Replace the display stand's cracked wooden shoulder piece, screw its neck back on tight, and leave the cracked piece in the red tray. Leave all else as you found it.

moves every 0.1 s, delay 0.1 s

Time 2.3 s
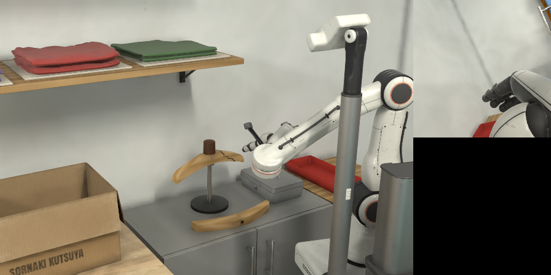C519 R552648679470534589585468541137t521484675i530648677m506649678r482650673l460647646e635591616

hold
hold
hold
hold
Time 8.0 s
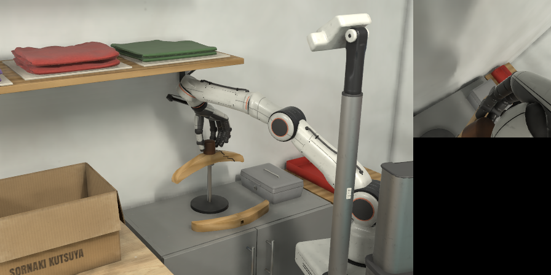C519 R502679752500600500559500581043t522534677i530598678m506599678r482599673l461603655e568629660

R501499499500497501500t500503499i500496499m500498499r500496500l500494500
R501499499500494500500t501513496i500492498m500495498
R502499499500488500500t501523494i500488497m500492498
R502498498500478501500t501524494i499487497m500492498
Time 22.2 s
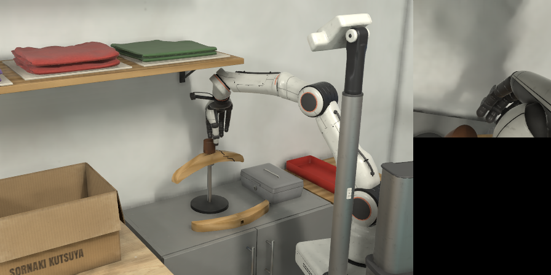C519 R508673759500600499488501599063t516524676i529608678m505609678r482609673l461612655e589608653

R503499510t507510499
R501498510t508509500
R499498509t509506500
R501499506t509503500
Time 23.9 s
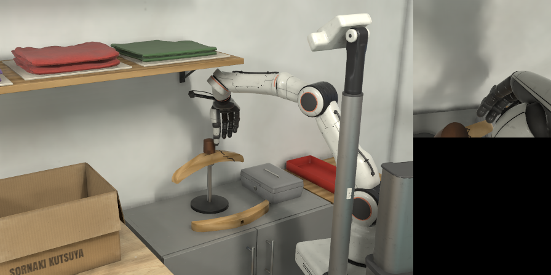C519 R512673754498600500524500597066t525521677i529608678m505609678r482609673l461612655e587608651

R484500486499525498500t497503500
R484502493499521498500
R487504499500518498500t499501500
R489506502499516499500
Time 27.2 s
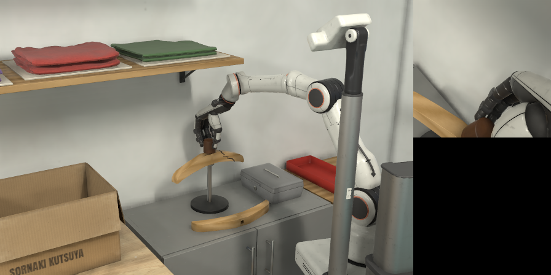C519 R502677751501600500420501560040t522536676i530596678m505598678r482590673l461593655e596606654

R503497500499470501500
R503497500499467501500
R502494500498472501500
R502489500498484501500
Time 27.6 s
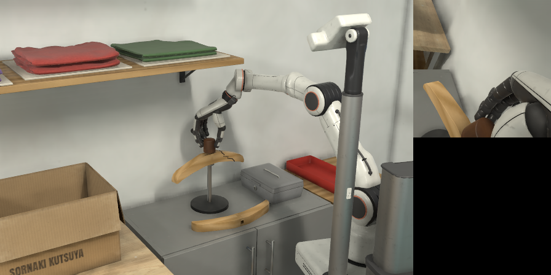C519 R503677751501600501402500518040t522536676i530596678m505598678r482590673l461593655e593613665

R502486500499494501500
R502487499
R502492499499500500500i500492498
hold
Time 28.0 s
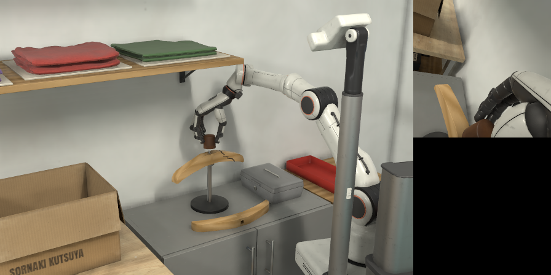C519 R503672751500600500400500508039t522536676i530594678m505598678r482590673l461593655e593615667

hold
hold
R501498499
R501497496
R501496488
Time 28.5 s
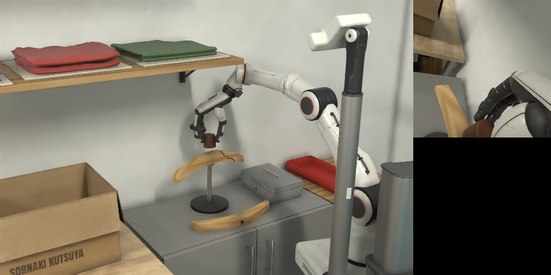C519 R503672751500600500400500508039t522536676i530594678m505598679r482590673l461593655e593615667

R500495475501500500500
R499496460503500500500
R498501450504500499500
R496510445504500498500
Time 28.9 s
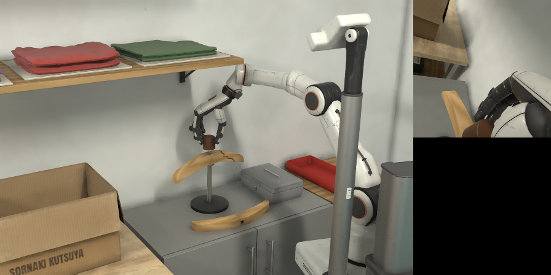C519 R502671738500600502400500508039t522536676i530594677m505598679r482590673l461593655e598604653

R495519445503500499500
R494526447503499499500
R492531450503499499500m501492497
R488535454502500499500
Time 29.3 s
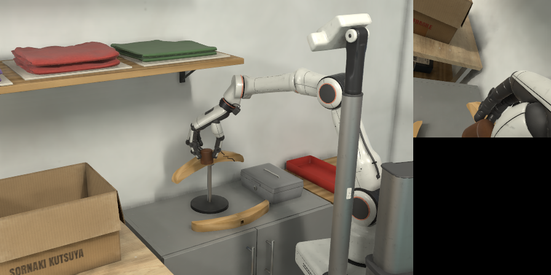C519 R499681715502600508400501508039t522536676i530594677m505598679r482590673l461593655e602597638

R485537459501500500500
R481539464
R476540470499500501500
R470541476498501501500
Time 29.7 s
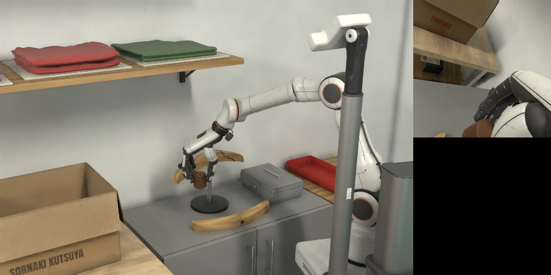C519 R491698698503600509400502508039t522536676i530594677m506598678r482590673l461593655e598598636

R466542482497502502500
R463542488496504502500
R464541494496505502500
R468542498496505503500
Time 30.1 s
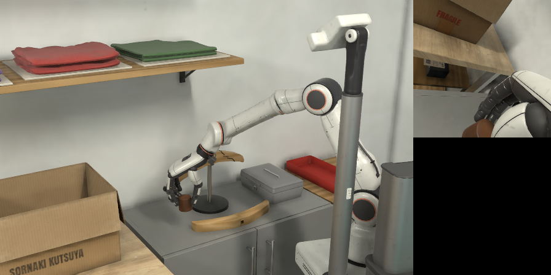C519 R475717691503600504401502513039t522536676i530594677m506598678r482590673l461593655e583606641

R475538500497504503500
R484532501498503502500
R492524501
R498515501
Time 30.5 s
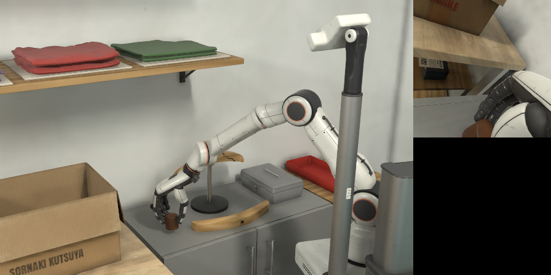C519 R466733690502600499402502518039t522536676i530594677m506598678r482590673l461593655e574615646

R500508500
R501504500
R501502500
hold
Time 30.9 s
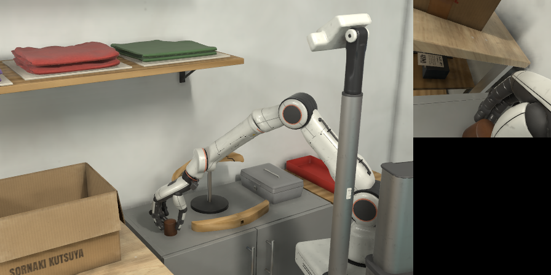C519 R465737690500600500402501518039t522536676i530594677m506598678r482590673l461593655e573615646

hold
Rt500509498i499496499m500496499
Rt500501500i500499500m500499500
R501500501t500499500i500501500m500501500r500501500l500501500
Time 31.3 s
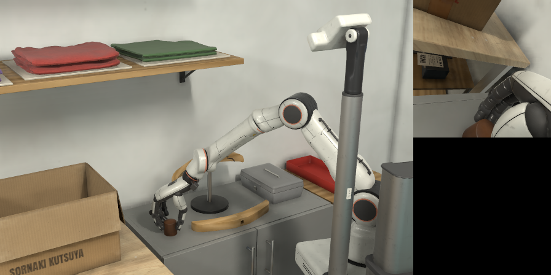C519 R465737690500600500402500518040t522535676i530594677m506597678r482590673l461593655e573615646

R501498501t500499500i500502500m500502500r500502500l500502500
R501495500t500499500i500503500m500503500r500503500l500503500
R501490500t500498500i500503500m500503500r500503500l500503500
R501483500t500493500i500509500m500507500r500511500l500512500
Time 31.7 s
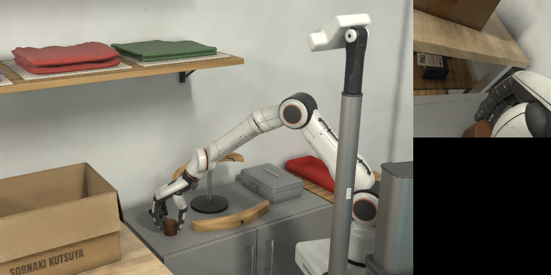C519 R465735691500600500402501518045t522533677i530597677m506601678r482593673l461596655e574615646

R501477500500500501500t499492500i500510500m500507500r500514500l500515500
R501469501i500509501r500513500
R500462503501500502500l500506500
R499454507502501504500m500501500
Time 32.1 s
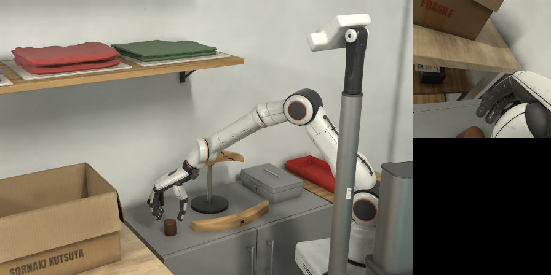C519 R465723691498600500402498518062t521525677i530608678m506608678r482608673l461611655e578610644

R500448511502501506500
R502446515502502507500
R505446518502504506500
R509449522501506506500
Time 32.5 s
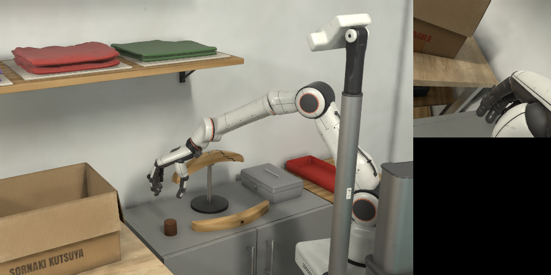C519 R465700698489599504403488521062t521525677i530608678m505608678r482609673l461612655e587604640

R514451528499507506500
R520459533496508506500
R525465539494510506500
R529474542492512506500
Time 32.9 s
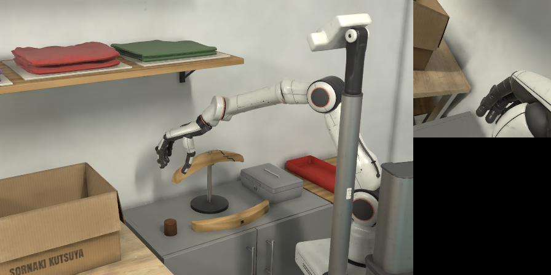C519 R472681712480598502408480534062t521525677i530608678m505608678r482609673l461612655e595600641

R532481545490512506500
R535487547488512506500
R537492547487512506500
R539496546487512507500
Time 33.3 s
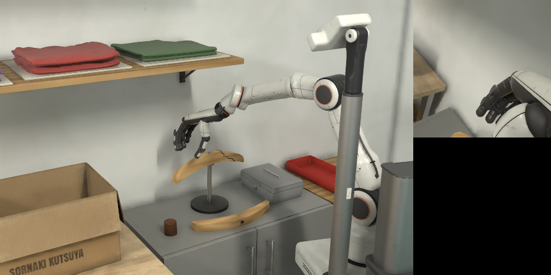C519 R487675732469595489418480554062t521525677i530608678m505608678r482609673l461612655e600601647

R539499545487512507500
R539502542487513506500
R536504537488512504500
R527503525492509503500
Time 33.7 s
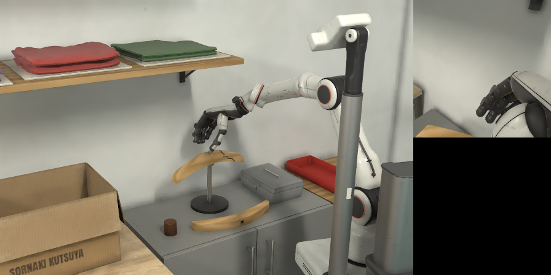C519 R503675750457588477431485571062t521525677i530608678m505608678r482609673l461612655e604603655

R518503515495506501500
R509501506498503500500
hold
hold
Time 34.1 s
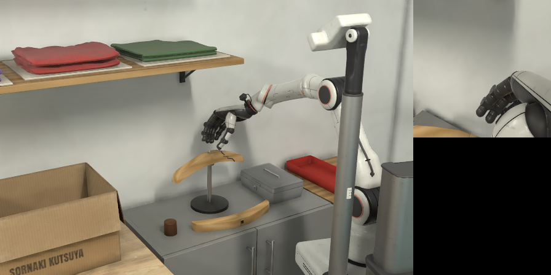C519 R507676754455586475436488576062t521525677i530608678m505608678r482609673l461612655e605604657

hold
hold
R500504498
R499510497
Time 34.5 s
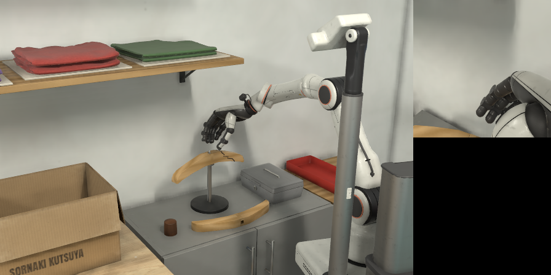C519 R507677754455586476436488576062t521525677i530608678m505608678r482609673l461612655e605604657

R497517497
R496522497
R496524496
R497521497
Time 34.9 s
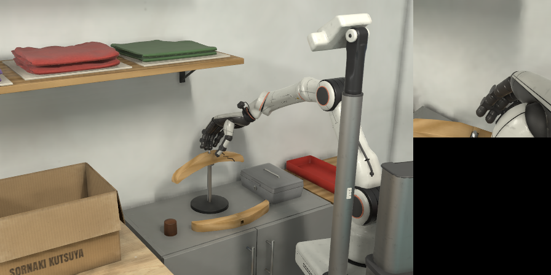C519 R505686753455586475436488576062t521525677i530608678m505608678r482609673l461612655e603606659

R499514498
R501509498
hold
R501500499
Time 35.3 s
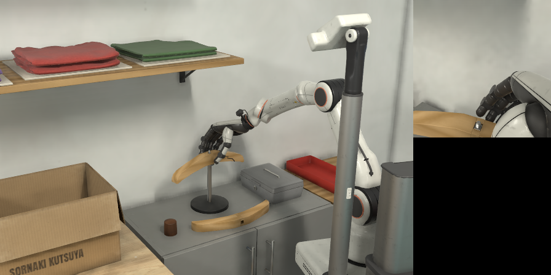C519 R504691752455586476436488576062t521525677i530608678m505608678r482609673l461612655e603607660

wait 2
Rt500503500i499496500m500497500r500497500l500497500
Rt500509500i499490500m500492500r500491500l500491500
Rt500512500i500487500m500488500r500488500l500488500
Rt500511500i500486500m500488500r500488500l500488500
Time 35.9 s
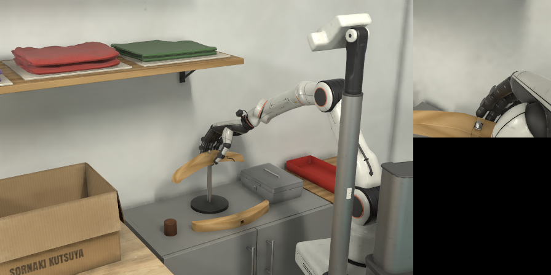C519 R504691753455586476436488576051t521530677i529601678m506603678r482603673l461606655e603607660

Rt500510500i500487500m500488500r500487500l500488500
Rt500509500i500493500m500494500r500494500l500494500
Rt500501500i500499499m500495500r500494500l500495500
Rt500506498i500492498m500498499r500493500l500493500
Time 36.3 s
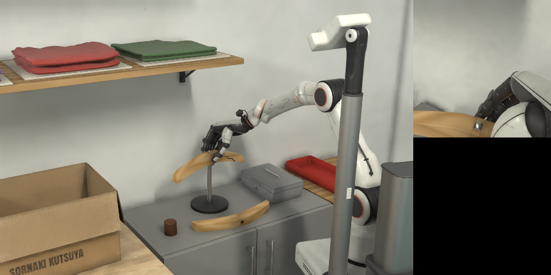C519 R504691753455586476436488576031t521539677i530591679m505591678r482590673l461593655e603607660

Rt502519494i499484495m500494497r500496499
Rt503533489i499478493m501492496r500495498
R502498499t503537487i499477492m501491496r501494498l501498500
R502496499i499476492r501495498l501498500
